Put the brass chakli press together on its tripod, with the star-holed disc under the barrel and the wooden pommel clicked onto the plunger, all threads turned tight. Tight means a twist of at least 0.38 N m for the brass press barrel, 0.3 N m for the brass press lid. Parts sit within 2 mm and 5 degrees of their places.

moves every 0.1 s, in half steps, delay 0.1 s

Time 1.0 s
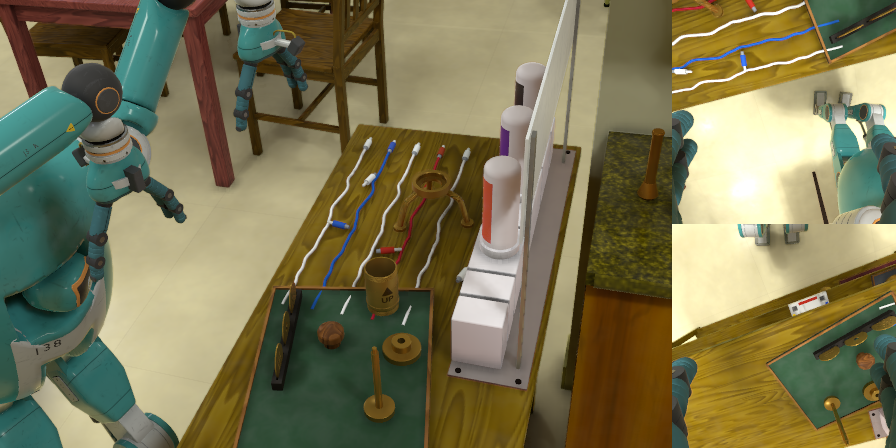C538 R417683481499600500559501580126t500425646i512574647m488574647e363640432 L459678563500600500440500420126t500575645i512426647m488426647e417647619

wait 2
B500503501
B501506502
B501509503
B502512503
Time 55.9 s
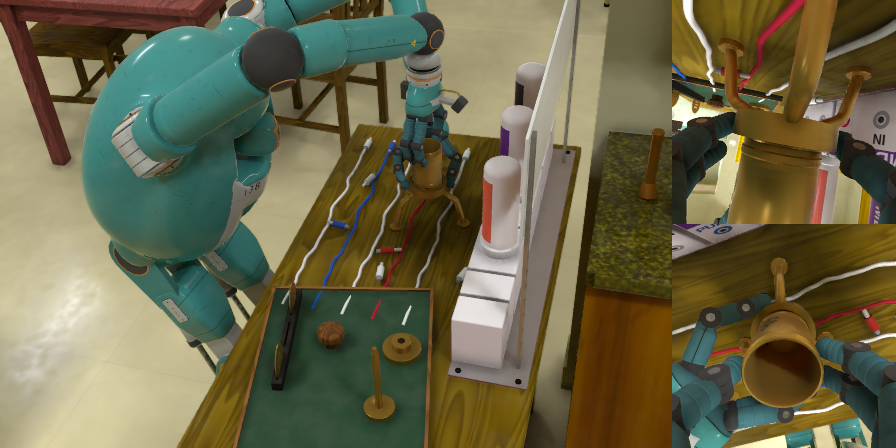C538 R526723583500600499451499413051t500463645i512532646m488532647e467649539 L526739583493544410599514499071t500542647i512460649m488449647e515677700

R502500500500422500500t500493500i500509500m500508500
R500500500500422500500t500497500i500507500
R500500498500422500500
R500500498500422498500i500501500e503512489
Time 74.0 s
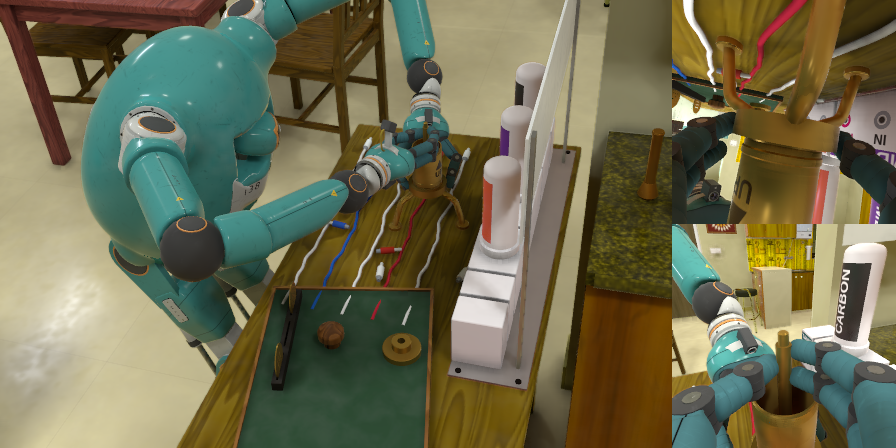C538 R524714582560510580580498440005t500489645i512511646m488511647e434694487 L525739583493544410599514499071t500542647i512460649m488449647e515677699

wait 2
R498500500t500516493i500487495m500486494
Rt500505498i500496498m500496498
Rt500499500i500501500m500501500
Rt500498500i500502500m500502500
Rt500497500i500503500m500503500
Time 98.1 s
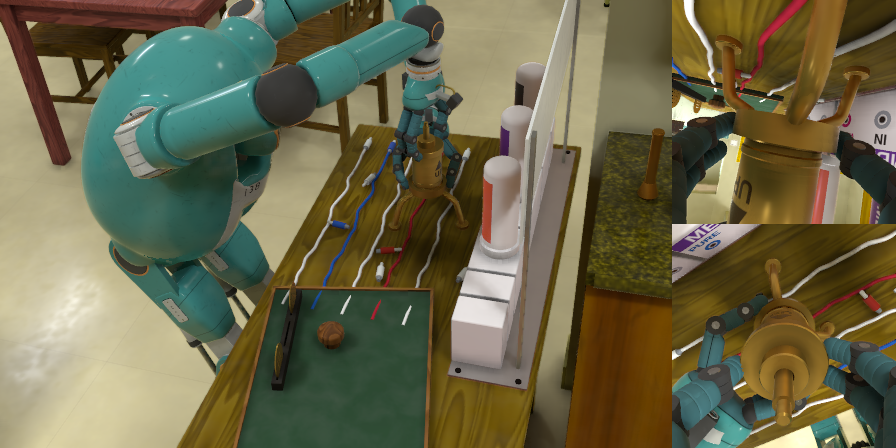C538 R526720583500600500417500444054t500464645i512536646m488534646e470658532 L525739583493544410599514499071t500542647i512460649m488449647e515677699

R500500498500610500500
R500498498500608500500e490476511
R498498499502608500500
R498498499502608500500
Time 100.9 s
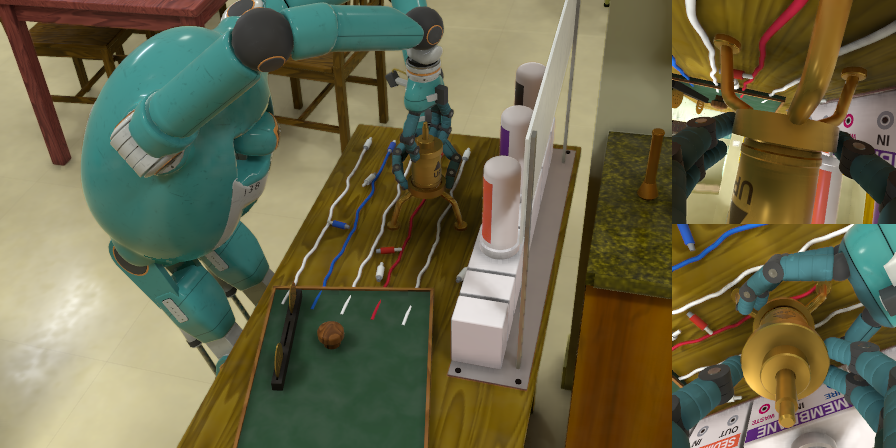C538 R526720582500600500564500577054t500464645i512536646m488535647e464642545 L525739583491544411599514497070t500542647i512460649m488449647e515677699

R502500501500504500500
R502500501500510500500
R502500501500516500500
R502500501500514500500
hold
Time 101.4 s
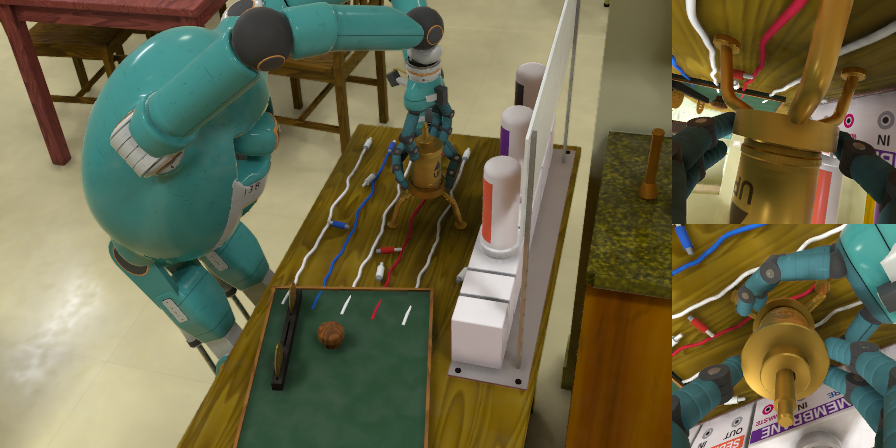C538 R526720582500600500568500573054t500464645i512536646m488535647e463642546 L525739583491544411599514497071t500542647i512460649m488449647e515676699

hold
Rt500527492i500478495m500479495
Rt500509498i500492499m500493499
Rt500499500i500501500m500501500
Rt500499500i500502500m500502500
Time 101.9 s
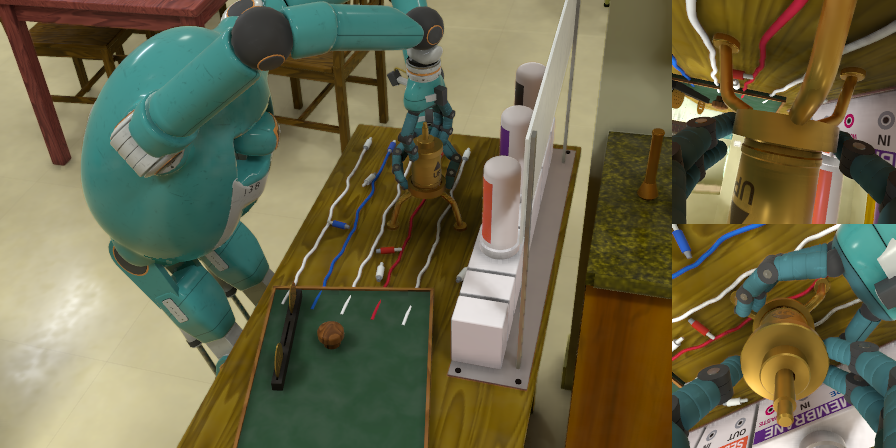C538 R526720582500600500569500572056t500462645i512536646m488535647e463642546 L525739583491544411599514497071t500542647i512460649m488449647e515676699

Rt500498500i500504500m500503500
Rt500497500i500504500m500504500
Rt500492500i500508500m500509500
Rt500492500
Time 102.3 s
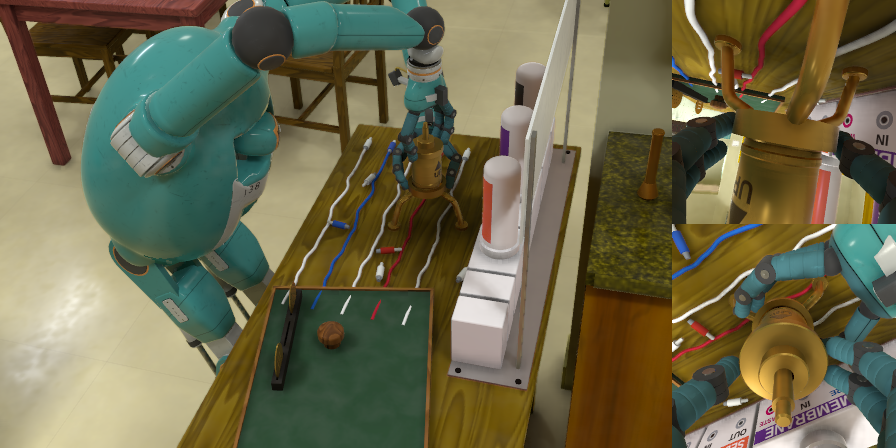C538 R526720583500600500570500572064t500459645i512540646m488539647e463642546 L525739583492544410599514498071t500542647i512460649m488449647e515677699

R500500500t500495500
Rt500499500
R500496500500498500500
R500476500500486500500
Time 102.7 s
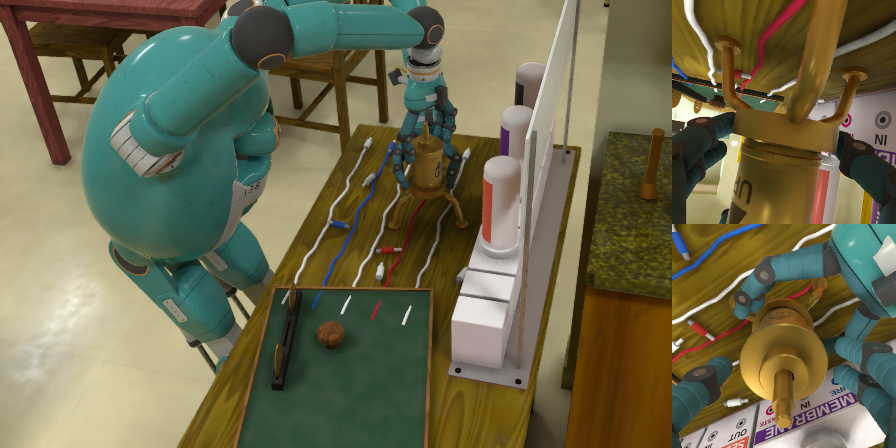C538 R526720583500600500570500571076t500453645i512545646m488545647e463641546 L525739583492544410599514498071t500542647i512460649m488449647e515677699

R500450498500468500500
R497422497500448500500
R494404491498428500500
R479426466498414499500
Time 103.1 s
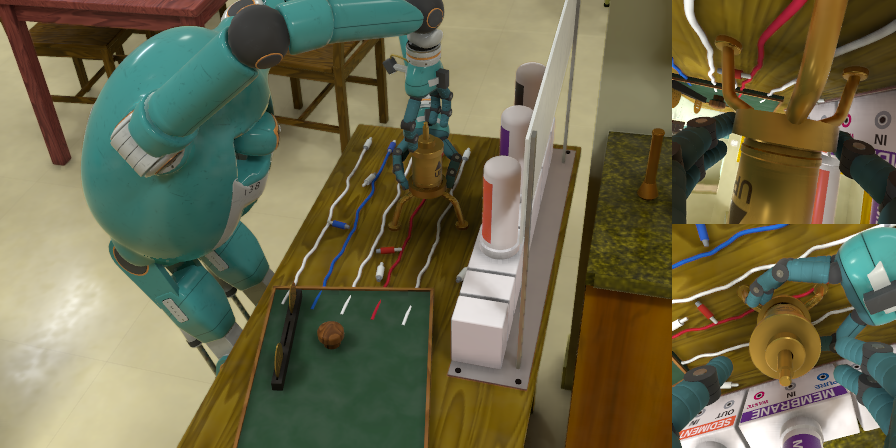C538 R526707582500600500546500589076t500453645i512546646m488545647e461640544 L525739583493544410599514498071t500542647i512460649m488449647e515677699

R464470437500408500500e472510420
R455510414500412500500e467522399
R450538405498420500500
R449548407498424499500
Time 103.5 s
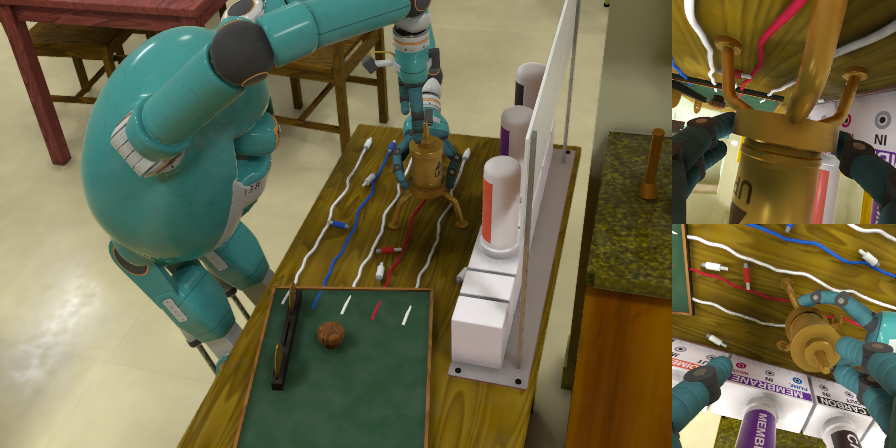C538 R518702568500600500482500598076t500453645i512546646m488546647e453643525 L525739583493544410599514499071t500542647i512460649m488449647e515677699

R446550406498424500500
R446548404500422500500
R446550406500424500500
R448550406498424500500
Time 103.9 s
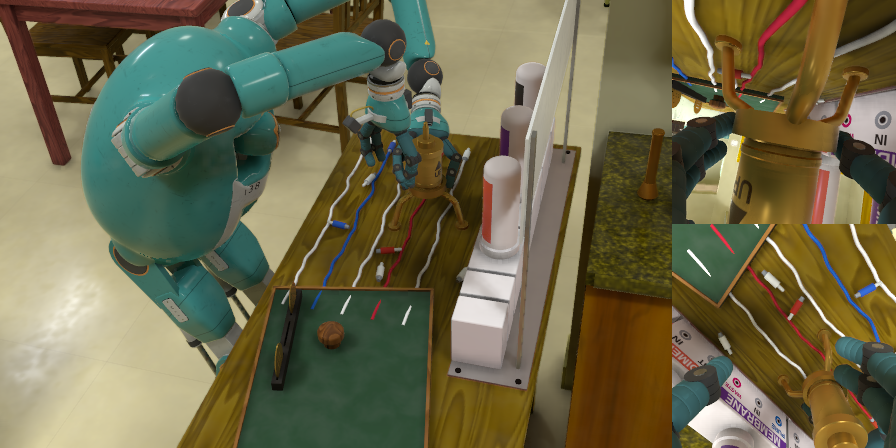C538 R506713547501600500431500572076t500453645i512546646m488546647e440652505 L525739583492544410599514498071t500542647i512460649m488449647e515677699

R448548406498424500500e430538441
R446548406498424500500
R446548406498424500500
R448550404498424500500
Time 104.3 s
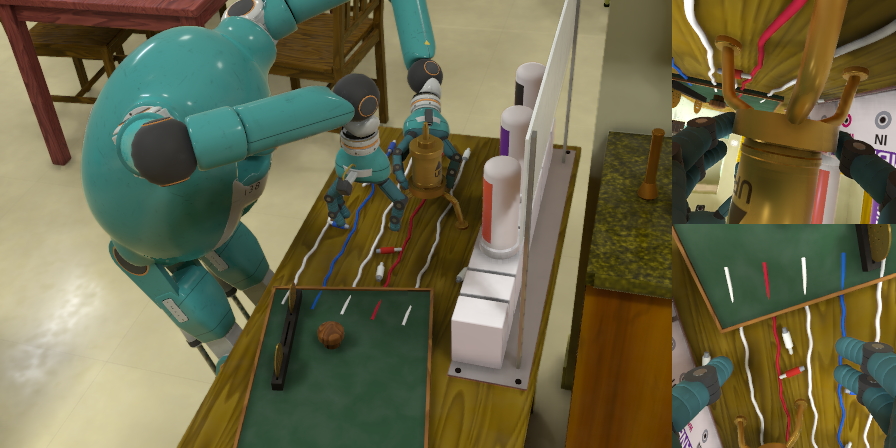C538 R494724527501600500403501524076t500453645i512546646m488546647e424661493 L525739583492544410599514498071t500542647i512460649m488449647e515677699

R448550406498424500500
R449550407498422500500
R452548413498424500500
R464546435498438500500
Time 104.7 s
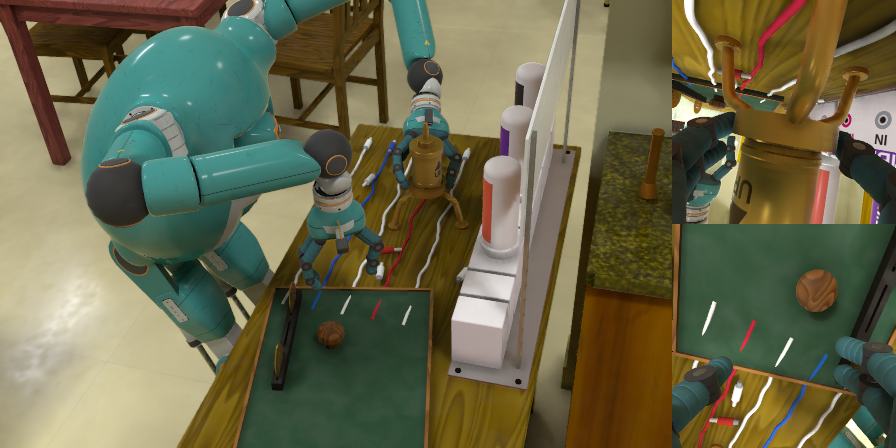C538 R483735507500600500405500468076t500453645i512546646m488546647e409670487 L525739583492544410599514498071t500542647i512460649m488449647e515677699

R478540460500456500500
R491522482500476500500
R497506495
hold
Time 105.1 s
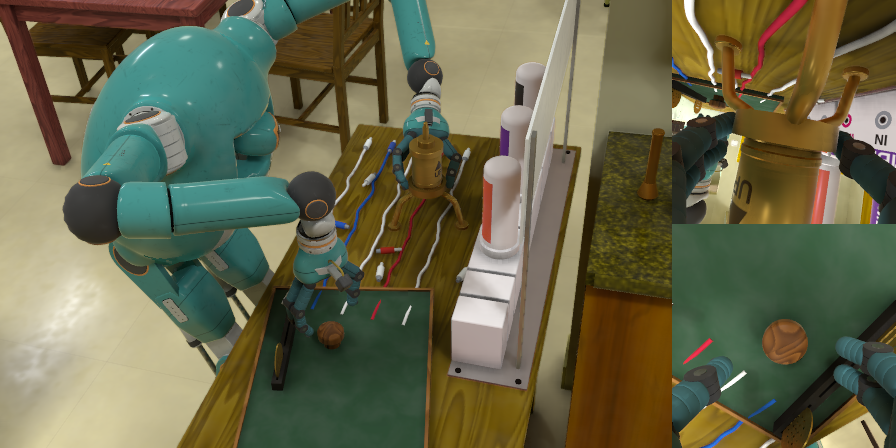C538 R478741499500600501418501443076t500453645i512546646m488546647e405672486 L525739583492544410599514498071t500542647i512460649m488449647e515677699

hold
R500514500t500505500i500495500m500496500
R500530502498500500500t500506500m500495500e506498501
R500538502t500506500i500495500m500495500e504500499
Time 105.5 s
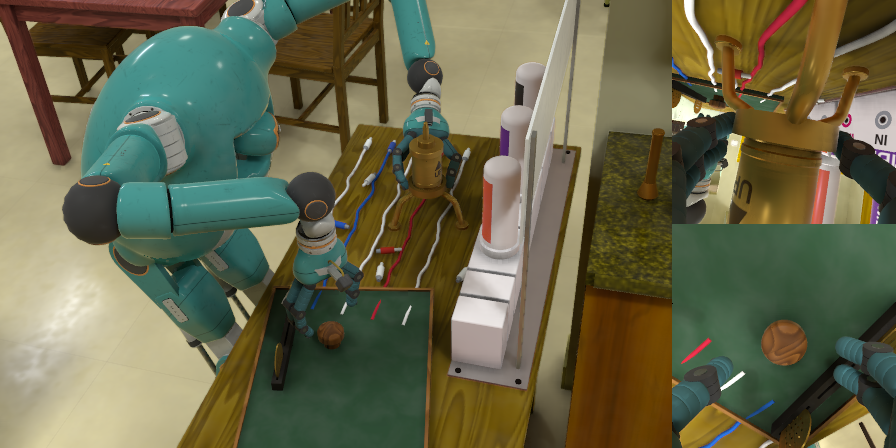C538 R478743499500600500418500443071t500455645i512543646m488544647e406672486 L525739583492544410599514498071t500542647i512460649m488449647e515677699

R500536502e506504499
R498532500t500510500i500492500m500492500e504502499
R500524500t500503500i500498500m500498500e504502499
R500512500t500498500
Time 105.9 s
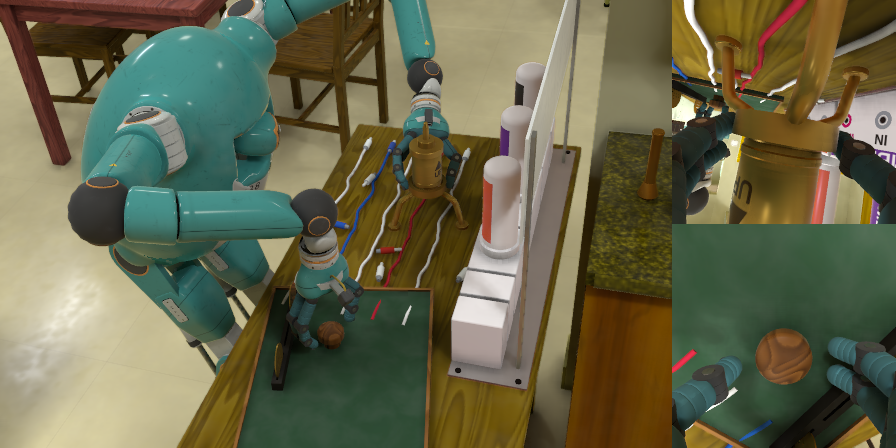C538 R478751499500600500418500443057t500464645i512537646m488537647e407673486 L525739583492544410599514498071t500542647i512460649m488449647e515677699

Ri500502500m500502500
R500500500
hold
Rt500504500i500496500m500496500
Rt500505500i500495500m500495500
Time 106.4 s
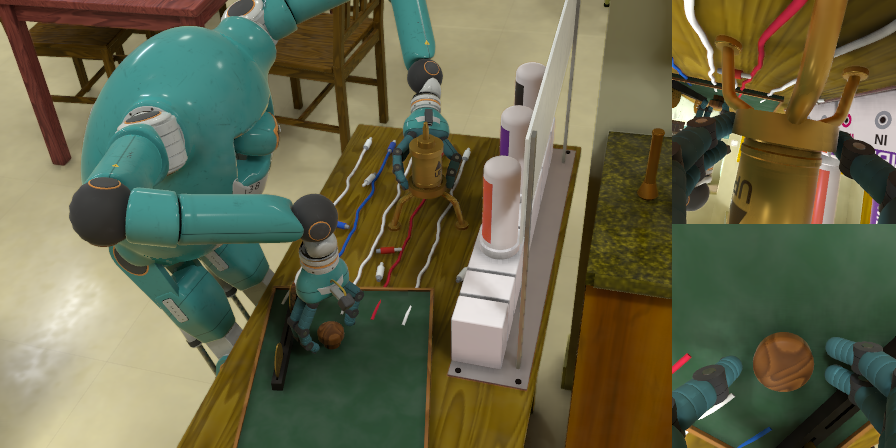C538 R478752499500600500418500443060t500461645i512538646m488538647e407673486 L525739583492544410599514498071t500542647i512460649m488449647e515677699

Rt500505500i500495500m500495500
Rt500505500i500495500m500495500
Rt500505500i500495500m500495500
Rt500504500i500495500m500495500
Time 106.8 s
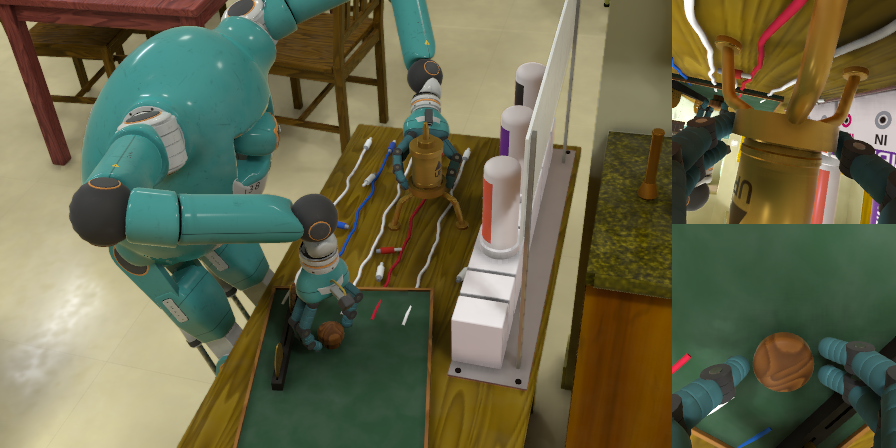C538 R478752499500600500418500443048t500467645i512532646m488532647e407673486 L525739583492544410599514498071t500542647i512460649m488449647e515677699

Rt500505500i500495500m500495500
Rt500504500i500495500m500495500
Rt500504500i500495500m500495500
Rt500504500i500495500m500495500
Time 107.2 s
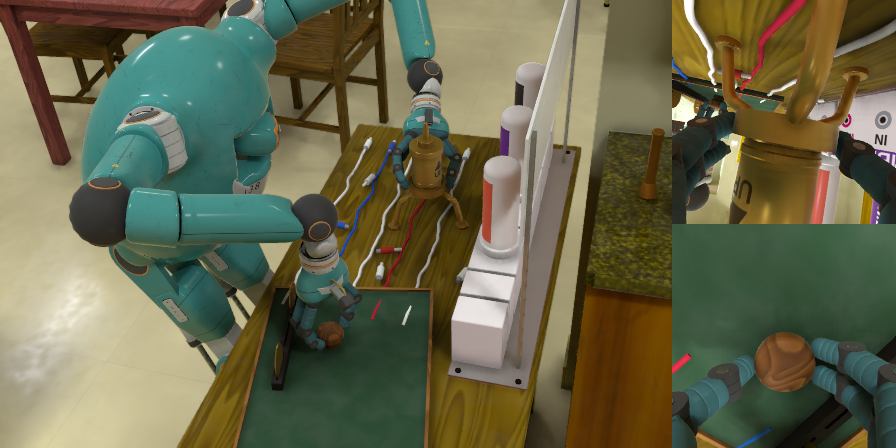C538 R478752499500600500418500443037t500472646i512526647m488525647e407673486 L525739583492544410599514498071t500542647i512460649m488449647e515677699

Rt500499500i500501500m500495500
Rt500506499i500495499m500495499
Rt500520493i500485495m500486495
Rt500526490i500481494m500483494
R500498500t500524491m500483494
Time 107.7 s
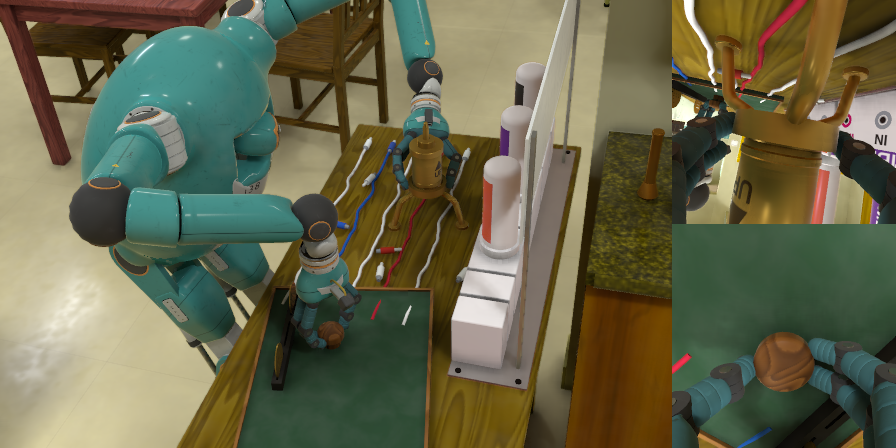C538 R478752499500600500418500443034t500473645i512525646m488524646e407673486 L525739583492544410599514498071t500542647i512460649m488449647e515677699

R503484503500494500500t500524491i500481494m500482494
R507470511500486498500
R515456529500478500500
R524448550500470500500
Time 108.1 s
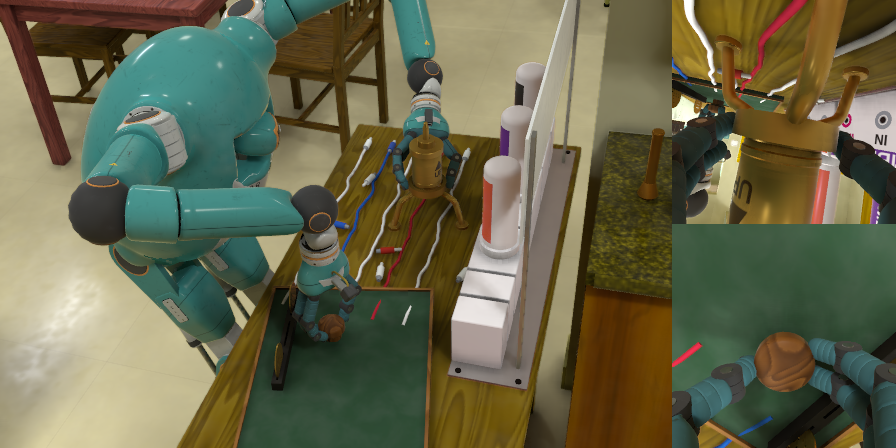C538 R480746502500600500424500435033t500474645i512525646m488523646e408672486 L525739583493544410599514498071t500542647i512460649m488449647e515677699

R535446568500464500500
R540448579500462500500
R543448584500462500500e565470521
R544450586500462500500e566466527
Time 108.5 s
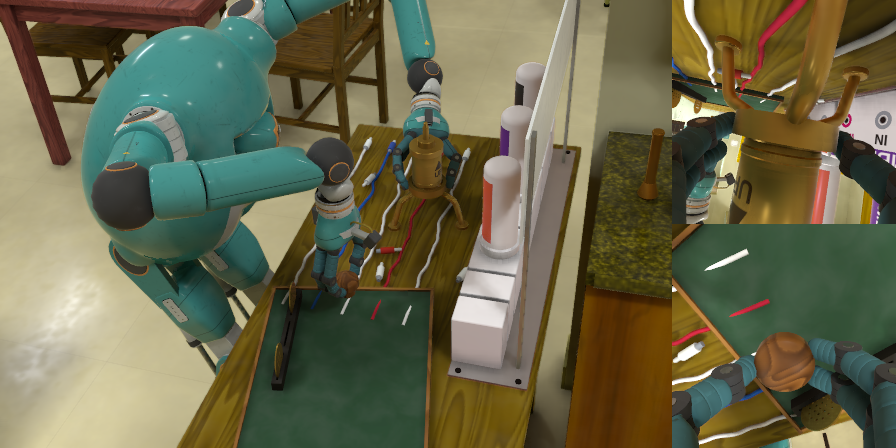C538 R488734518501600500444500417033t500474645i512525646m488523646e419667489 L525739583492544410599514498071t500542647i512460649m488449647e515677699

R543450584500460500500e567468531
R543448584500460500500e568472533
R544448586502462500500e567472539
R543450584502462501500e566474544
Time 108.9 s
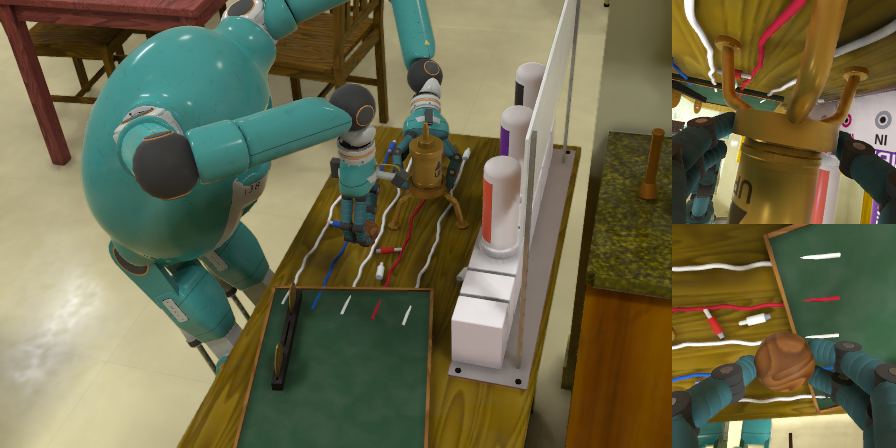C538 R498723537500600500471500404033t500474645i512525646m488523646e434660497 L525739583492544410599514498071t500542647i512460649m488449647e515677699

R543448582500462500500e565476548
R543448582500462500500e562474553
R543450584500462500500
R543450584502460500500
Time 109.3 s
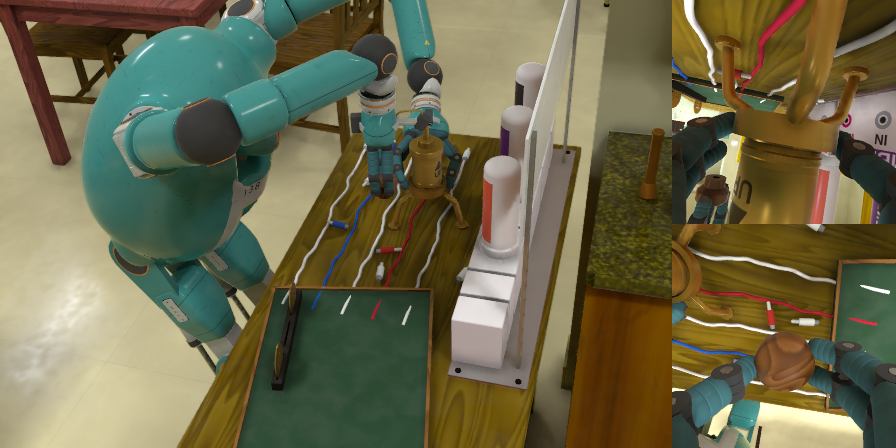C538 R507712555500600500500500400033t500474645i512525646m488523646e448655509 L525739583492544410599514498071t500542647i512460649m488449647e515677699

R543450582500460500500
R543450582500462500500
R539454577500466498500e546484571
R535462568501468498500e536486565
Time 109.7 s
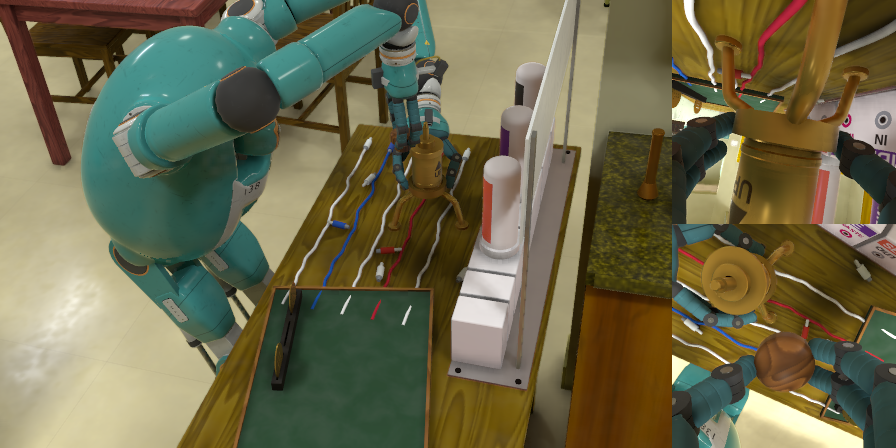C538 R516701573500600500528500404033t500474645i512525646m488523646e460652523 L525739583492544410599514498071t500542647i512460649m488449647e515677699

R527474551502474500500
R518488533500482500500
R508496515500490500500
hold
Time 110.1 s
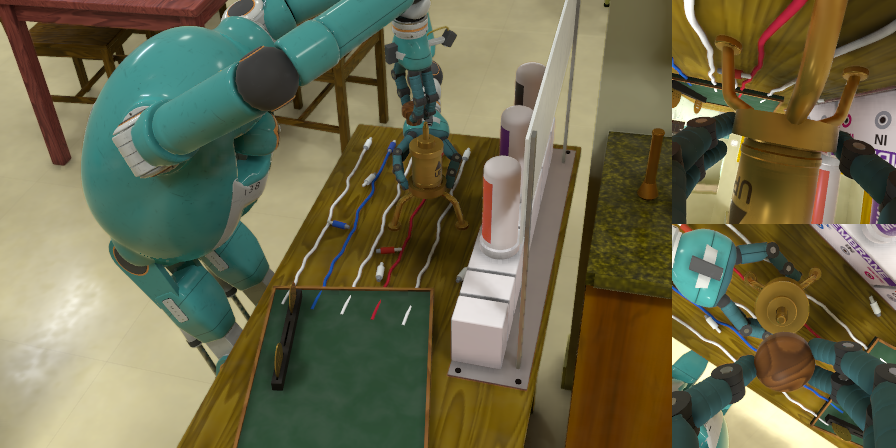C538 R520698581499600500542501409033t500474645i512525646m488523646e465651532 L525739583492544410599514498071t500542647i512460649m488449647e515677699

R500500500
hold
R502502501
R511502503500500498500
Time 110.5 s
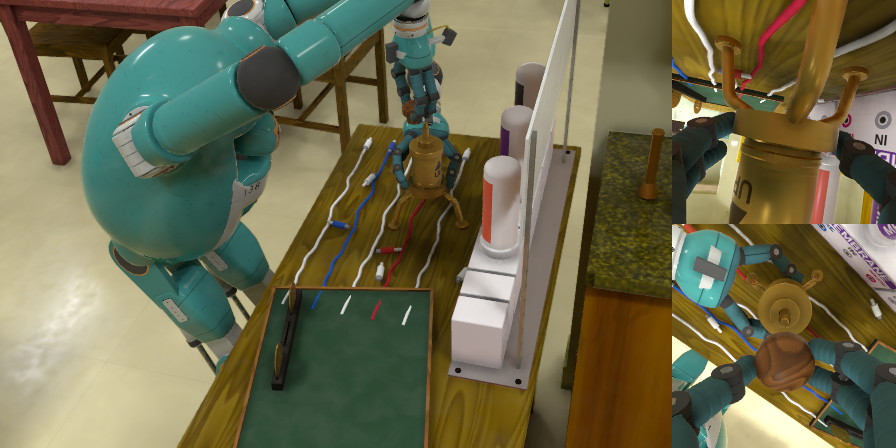C538 R521698581499600501542501409033t500474645i512525646m488523646e465651532 L525739583492544410599514498071t500542647i512460649m488449647e515677699

R520504507
R523508509498500499500
R520510507
R512506505
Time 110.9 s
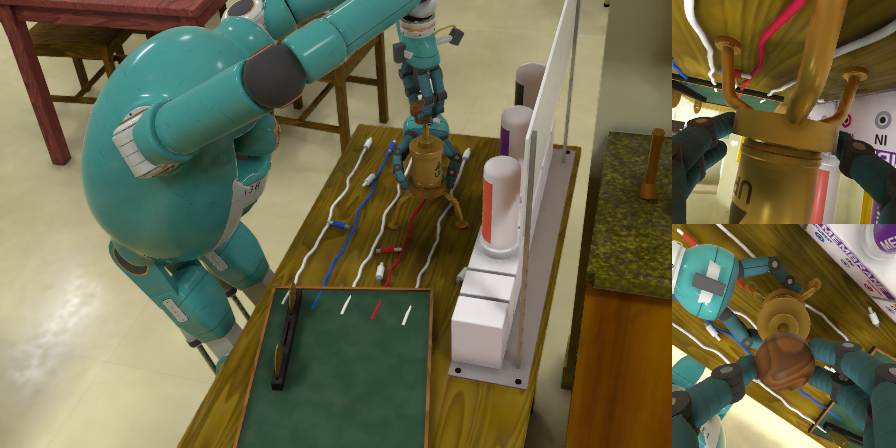C538 R525699582500600500542499409033t500474645i512525646m488523646e468652535 L525739583492544410599514498071t500542647i512460649m488449647e515677699

hold
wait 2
R500500500
R500504500
R500508500
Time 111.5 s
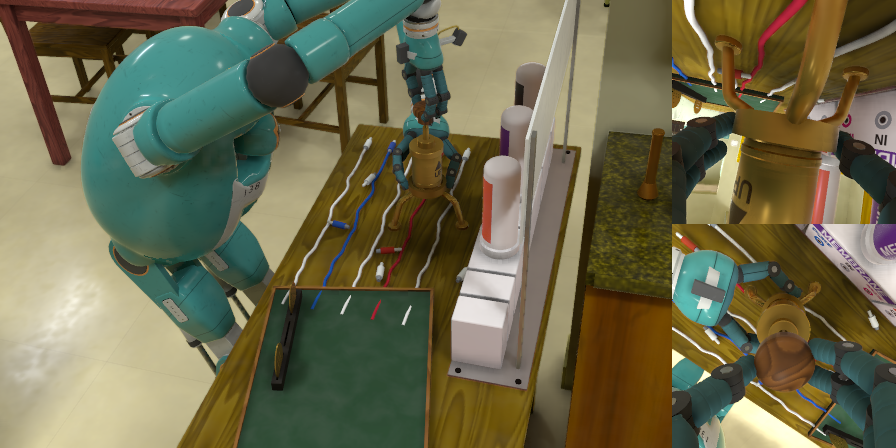C538 R525700583501600500542499409033t500474645i512525646m488523646e468653536 L525739583492544410599514498071t500542647i512460649m488449647e515677699

R500510498
R500508498
R500508500
R500508500
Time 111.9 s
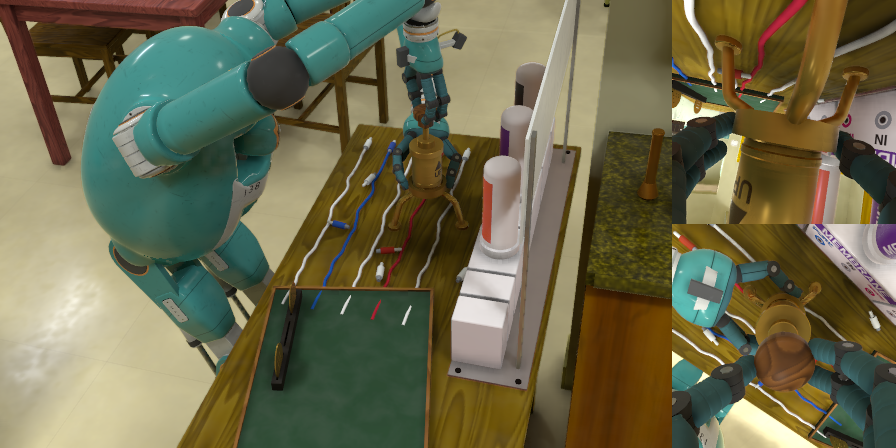C538 R525701583501600500542499409033t500474645i512525646m488523646e468653535 L525739583492544410599514498071t500542647i512460649m488449647e515677699

R500510500
R500510500
R500510500
R500500500t500528489i500478493m500478492
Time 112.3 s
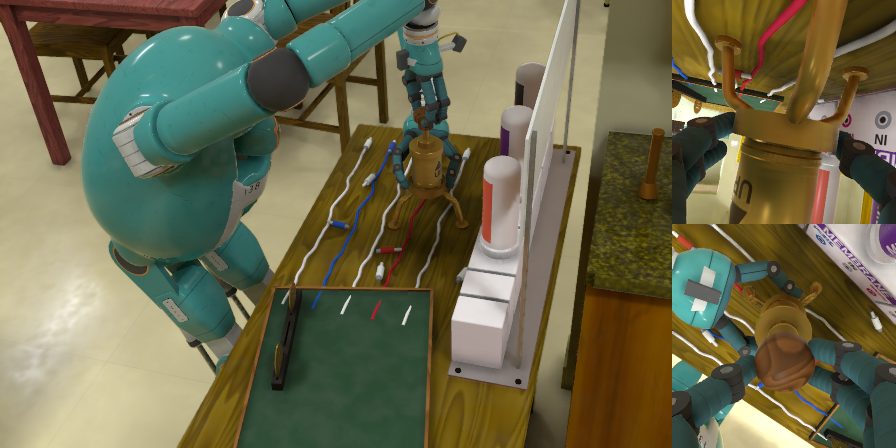C538 R525703583501600500542499409033t500474645i512525646m488523646e468654535 L525739583493544410599514499071t500542647i512460649m488449647e515677699

Rt500530488i500476492m500476491
hold
hold
hold
hold
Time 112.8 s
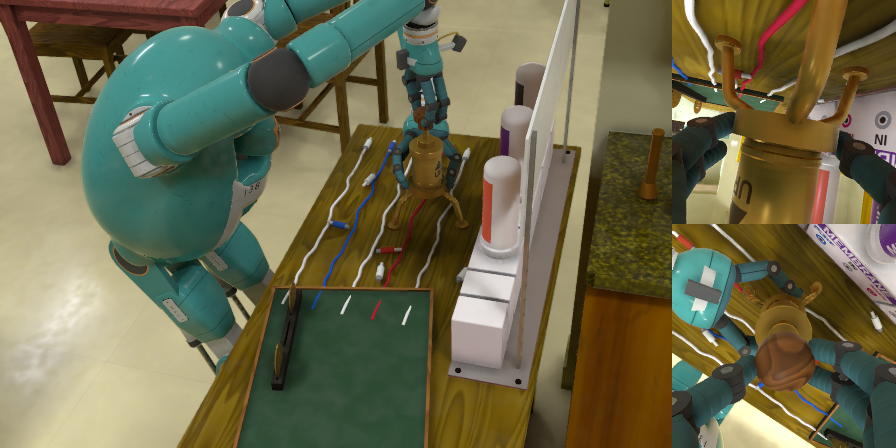C538 R525703583501600500542499409033t500474645i512525646m488523646e468654535 L525739583492544410599514498071t500542647i512460649m488449647e515677699

R501506498
R501512498
R500518498t500531486i500475491m500475490
R501522498t500532485i500474490m500474489
R501522498
Rm500475490
hold
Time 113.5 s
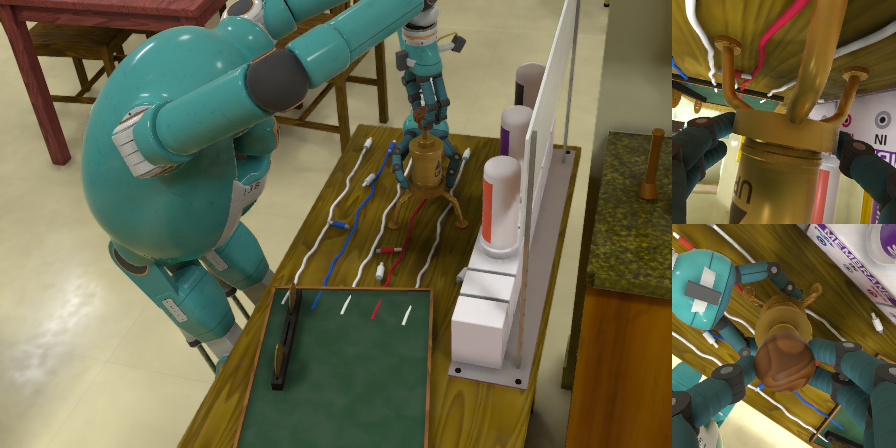C538 R525703583502600500542499409033t500474644i512525646m488523646e468654534 L525739583492544410599514498071t500542647i512460649m488449647e515677699

hold
R501526498
R503532497
R503532497
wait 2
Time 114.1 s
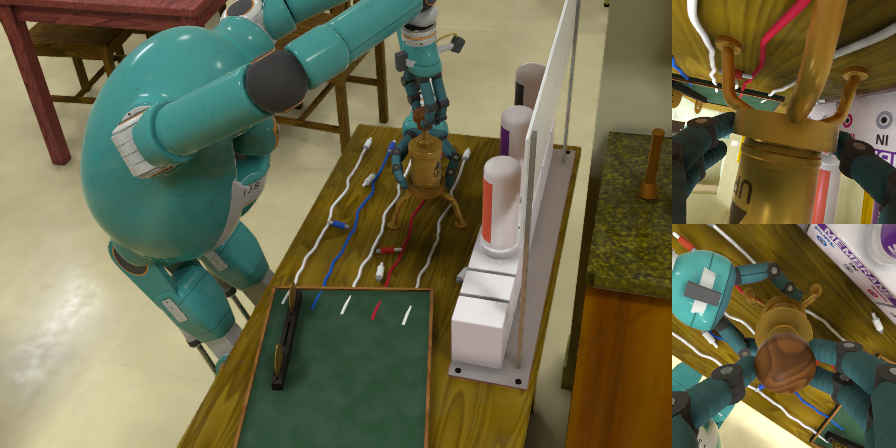C538 R525703583502600500542499409033t500475644i512525646m488524646e468654534 L525739583492544410599514498071t500542647i512460649m488449647e515677699

R503534497
R503536497
R505538497
hold
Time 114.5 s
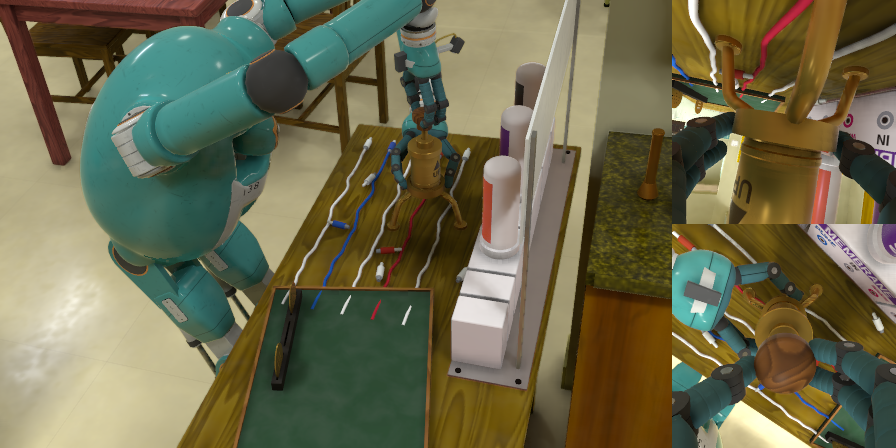C538 R525703583502600500542499409033t500474644i512525645m488523645e468654534 L525739583492544410599514498070t500542647i512460649m488449647e515677699

hold
R505522497
R505508497
R505496497
R505484497
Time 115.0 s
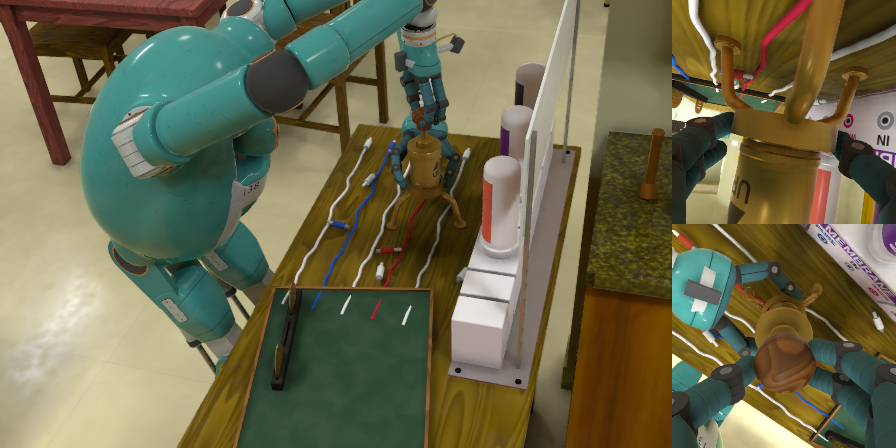C538 R525703583501600500542499409033t500474644i512525646m488523645e469654534 L525739583492544410599514498070t500541647i512459649m488449647e515677699

R502482500
hold
hold
hold
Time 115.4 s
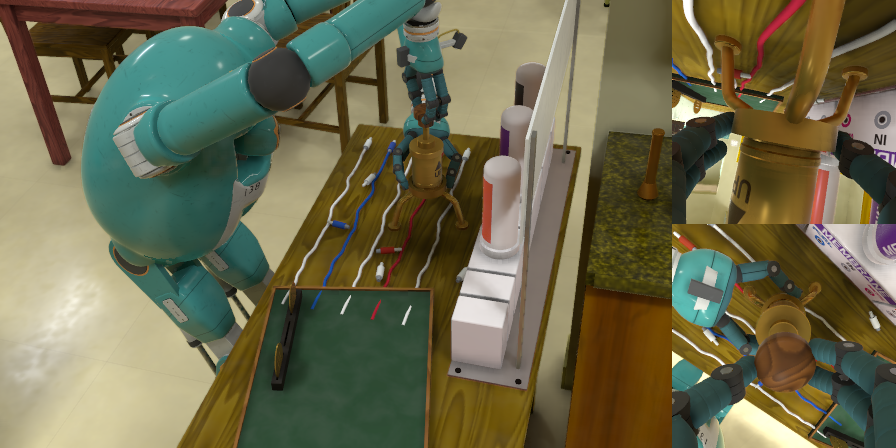C538 R525701583501600500542499409033t500474644i512525646m488523646e468654535 L526739583493544410599514499070t500542647i512459649m488449647e515677699

R500508500
R500516500
R500512498
hold
